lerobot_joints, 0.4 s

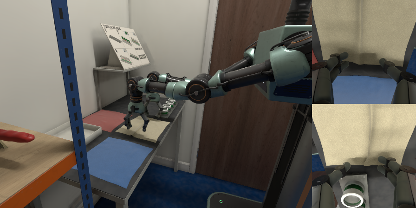R joints 47 -12 51 -9 -99 11, 637 -124 792, 0 0 -100, 100 -6 0, 62, tips 0 -40 145, 12 39 147, -12 39 147. L joints 58 -15 32 -8 -90 10, 657 76 794, 0 0 -100, -100 6 0, 70, tips 0 44 145, 12 -43 147, -12 -43 147. Torso joints 651. Base. Camera 323 802 1216, 28 -90 -34, -95 -31 3
{"right_j1.pos": 47.1, "right_j2.pos": -12.2, "right_j3.pos": 51.3, "right_j4.pos": -8.6, "right_j5.pos": -98.6, "right_j6.pos": 11.3, "right_grip.pos": 49, "right_thumb_x.pos": 0.0, "right_thumb_y.pos": -39.9, "right_thumb_z.pos": 145.4, "right_index_x.pos": 11.5, "right_index_y.pos": 39.2, "right_index_z.pos": 147.0, "right_middle_x.pos": -11.5, "right_middle_y.pos": 38.7, "right_middle_z.pos": 146.8, "left_j1.pos": 57.6, "left_j2.pos": -15.5, "left_j3.pos": 31.5, "left_j4.pos": -8.2, "left_j5.pos": -89.8, "left_j6.pos": 9.9, "left_grip.pos": 55, "left_thumb_x.pos": 0.0, "left_thumb_y.pos": 43.8, "left_thumb_z.pos": 145.3, "left_index_x.pos": 11.5, "left_index_y.pos": -42.9, "left_index_z.pos": 146.7, "left_middle_x.pos": -11.5, "left_middle_y.pos": -42.8, "left_middle_z.pos": 146.8, "t1.pos": 650.6, "forward.pos": 0.0, "left.pos": 0.0, "turn_left.pos": 0.0}

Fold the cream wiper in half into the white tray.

{"right_j1.pos": 46.0, "right_j2.pos": -12.1, "right_j3.pos": 49.5, "right_j4.pos": -8.6, "right_j5.pos": -95.4, "right_j6.pos": 10.9, "right_grip.pos": 49, "right_thumb_x.pos": 0.0, "right_thumb_y.pos": -39.9, "right_thumb_z.pos": 145.3, "right_index_x.pos": 11.5, "right_index_y.pos": 38.5, "right_index_z.pos": 146.9, "right_middle_x.pos": -11.5, "right_middle_y.pos": 38.4, "right_middle_z.pos": 146.7, "left_j1.pos": 57.7, "left_j2.pos": -15.1, "left_j3.pos": 27.6, "left_j4.pos": -8.0, "left_j5.pos": -85.4, "left_j6.pos": 10.1, "left_grip.pos": 55, "left_thumb_x.pos": 0.0, "left_thumb_y.pos": 43.8, "left_thumb_z.pos": 145.2, "left_index_x.pos": 11.5, "left_index_y.pos": -43.0, "left_index_z.pos": 146.7, "left_middle_x.pos": -11.5, "left_middle_y.pos": -42.6, "left_middle_z.pos": 146.7, "t1.pos": 650.6, "forward.pos": -0.1, "left.pos": 0.0, "turn_left.pos": 0.0}
